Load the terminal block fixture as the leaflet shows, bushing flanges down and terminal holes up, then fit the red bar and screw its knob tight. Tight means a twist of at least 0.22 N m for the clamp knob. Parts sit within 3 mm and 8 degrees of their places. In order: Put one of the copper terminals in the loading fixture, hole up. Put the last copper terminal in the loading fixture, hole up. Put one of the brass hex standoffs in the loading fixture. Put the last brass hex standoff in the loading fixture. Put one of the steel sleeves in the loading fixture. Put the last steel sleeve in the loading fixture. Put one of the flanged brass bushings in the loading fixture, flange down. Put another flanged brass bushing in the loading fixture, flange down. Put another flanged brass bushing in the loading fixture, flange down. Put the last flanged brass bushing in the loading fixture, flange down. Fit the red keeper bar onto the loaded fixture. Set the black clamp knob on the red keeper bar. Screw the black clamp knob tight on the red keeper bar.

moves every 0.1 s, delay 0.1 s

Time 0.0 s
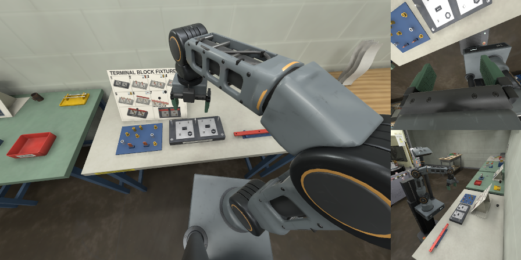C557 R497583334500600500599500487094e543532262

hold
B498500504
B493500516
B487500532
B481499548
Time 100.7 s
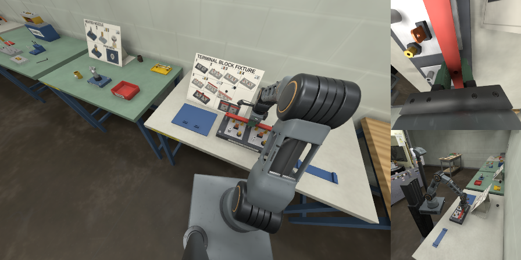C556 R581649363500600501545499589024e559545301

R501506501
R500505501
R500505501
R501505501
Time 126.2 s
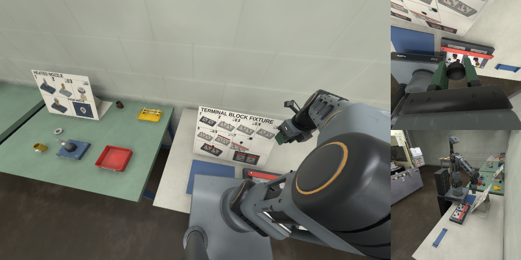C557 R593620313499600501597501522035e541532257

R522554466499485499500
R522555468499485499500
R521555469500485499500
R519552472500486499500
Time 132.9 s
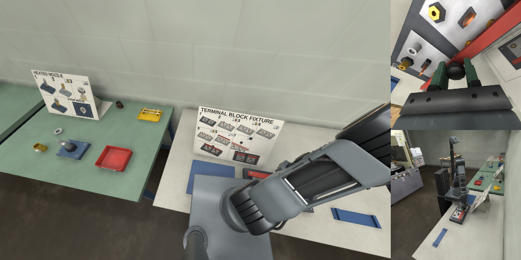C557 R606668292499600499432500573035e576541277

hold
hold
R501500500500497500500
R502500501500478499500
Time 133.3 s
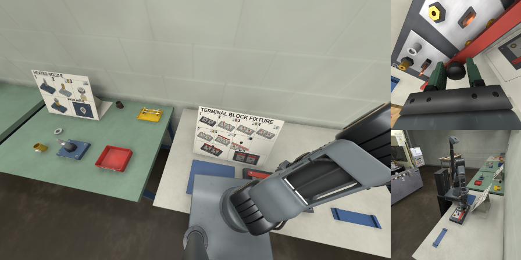C557 R606668292499600499431500572043e576541277

R503501501500455498500
R502501500500443499500
R501500500500440500500
R500500500500440501500
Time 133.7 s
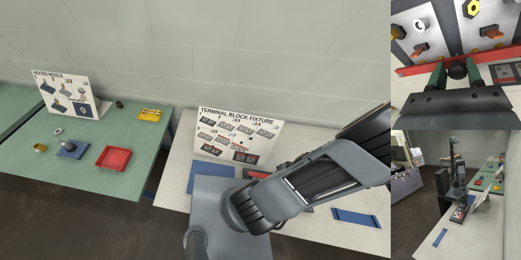C557 R607669292501600500400501505043e576541277

R500500500500440501500
R500500500500440500500
R500500500500440500500
R500500500499440500500
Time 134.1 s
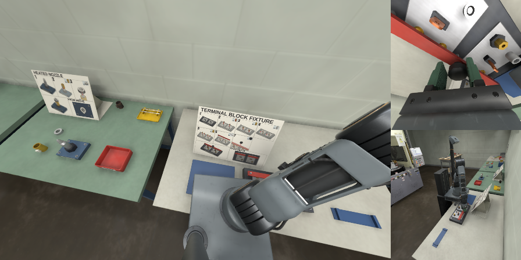C557 R607669293501600500433501426043e576541277

R500500500499440500500
R500500500500440500500
R500500500500440501500
R500500500499440501500
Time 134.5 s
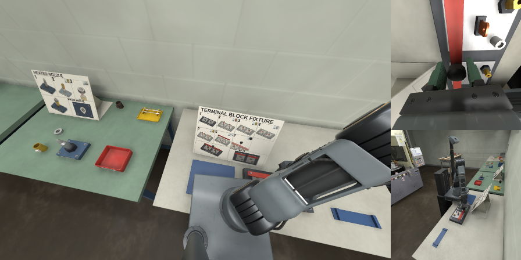C557 R607669293501600500516500401043e576541277

R500500500499439500500
R500500500500440500500
R500500500500440500500
R500500500499440500500
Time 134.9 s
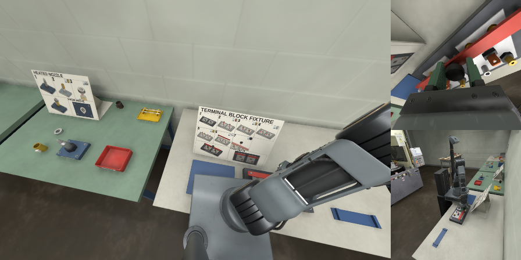C557 R607669293501600500587499451043e576541277

R500500500499441500500
R500499500500441500500
R500500500500441501500
R500500500499440500500
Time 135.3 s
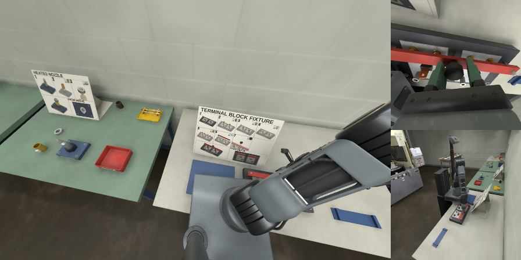C557 R607669293501600500593499537043e576541277

R500500500499440500500
R500500500500440500500
R500500500500440501500
R500500500499440500500
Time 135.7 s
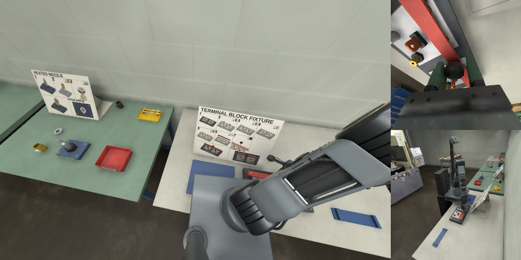C557 R607669293501600500530500595043e576541277

R500500500499442500460
R500500500500463500460
R500500500500486500460
hold
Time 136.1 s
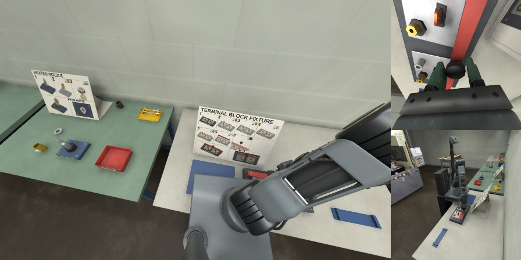C557 R607669293501600500474501597043e576541277

hold
R500500500500500500464
R500500500500503500500
R500500500500523500500
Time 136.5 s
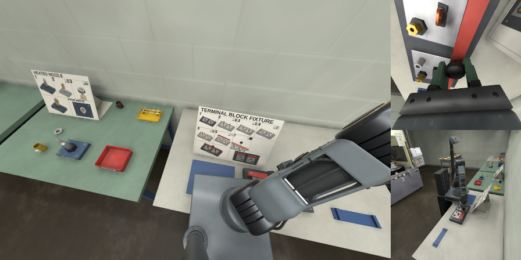C557 R607669293501600499476501597035e576541277

R500500500501546500500
R500500500501557500500
R500500501501559500500
R500500501501560499500
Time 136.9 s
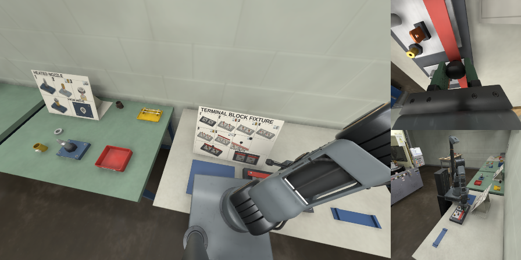C556 R607669292500600499549501587035e576541277

R501500502501561499500
R501500503501561499500
R502500503501561499500
R502500503501561498500
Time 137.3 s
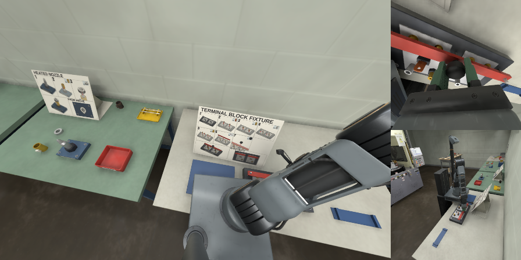C556 R606669292499600499599501516035e577541277

R503500504501561498500
R504500504500560498500
R505500504500560498500
R505500503500560497500
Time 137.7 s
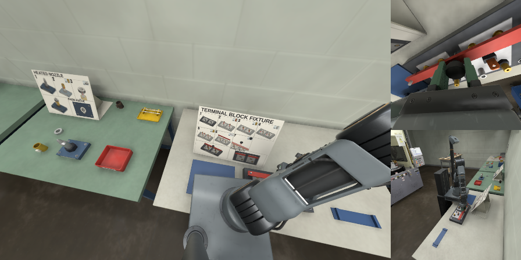C556 R606669292499600500574501432035e577541277

R506500503500560497500
R506500503500560498500
R506500502499561498500
R507500501499560498500
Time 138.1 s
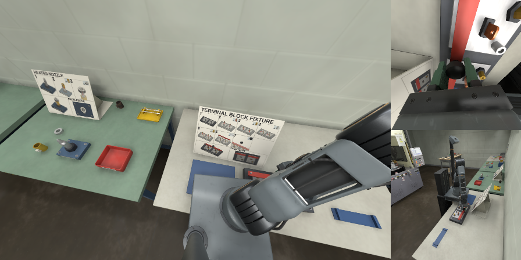C557 R606669292499600500493500400035e577541277

R507500501499561498500
R507500500499561498500
R506500499500561499500
R506500499500560499500
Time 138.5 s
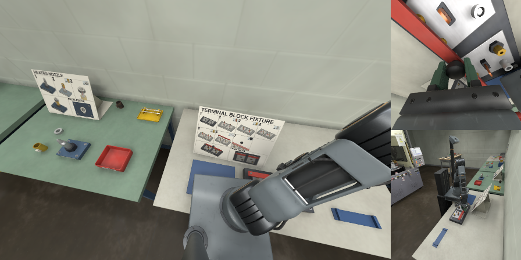C557 R606669292500600500418500443035e577541277

R505500498500561499500
R505500498500560499500
R504500498500560499500
R503500498500561499500
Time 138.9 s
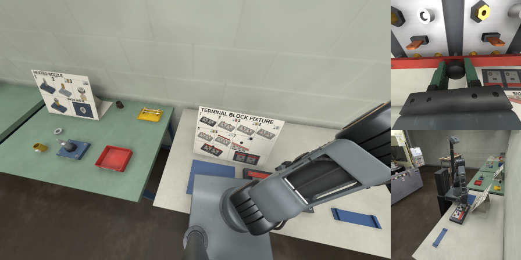C557 R607669293500600500404500529035e577541277

R503500498500557499500
R502500498500538499500
R502500498500515499500
R501500498500503499500
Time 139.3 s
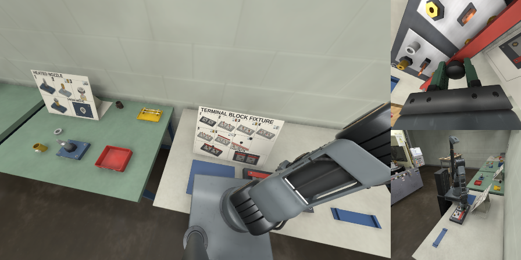C557 R607669293500600500434500575035e577541277

hold
R500500499500500500500
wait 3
R500500500500500500500
hold
hold
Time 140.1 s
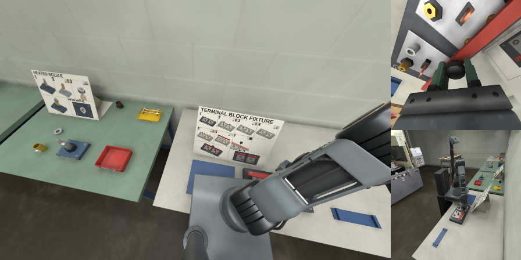C557 R607669293500600500435500576035e576541277

hold
hold
R500500500500500500514
R500500500500500500508
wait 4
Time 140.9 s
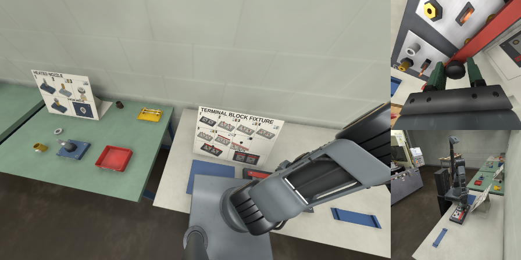C557 R607669293500600500435500576043e577541277

R500500499500486499500
R501500499500462499500
R501500499499445500500
R501500500499440500500
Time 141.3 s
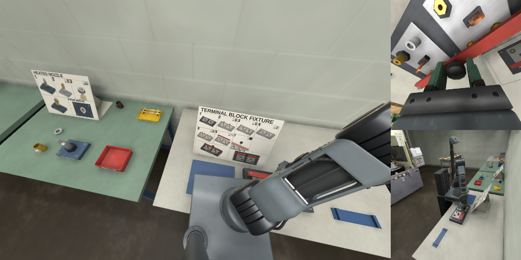C557 R607669293501600500412501548043e577541277

R500500500500439500500
R500499500500440500500
R500499500499441501500
R500500500499440501500
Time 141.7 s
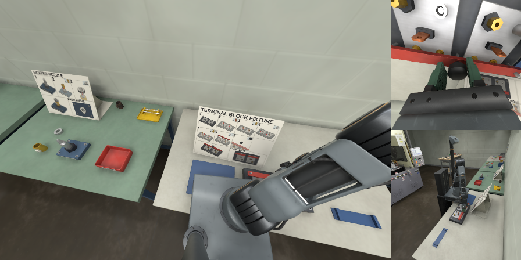C557 R607669293501600500408501462043e576541277

R500501500500439500500
R500500500500439500500
R500500500499440500500
R500500500499439500500
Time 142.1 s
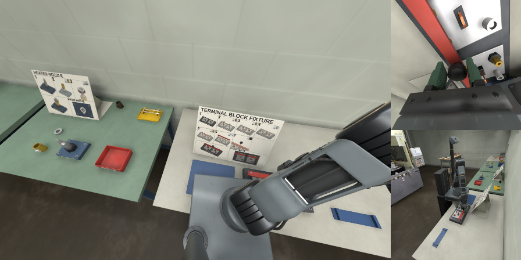C557 R607669293501600500473500404043e576541277

R500500500500440501500
R500500500500440501500
R500500500499440500500
R500500500499440500500
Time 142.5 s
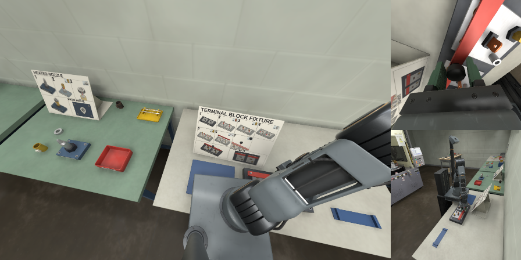C557 R607669293501600500558500418043e576541277

R500500500500440500500
R500500500500440500500
R500500500499440500500
R500500500499439500500
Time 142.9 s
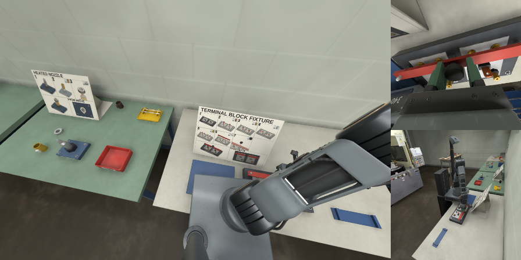C557 R607669293501600500600499494043e576541277

R500500500499439501500
R500500500499440501500
R500500500500440500500
R500500500500439500500
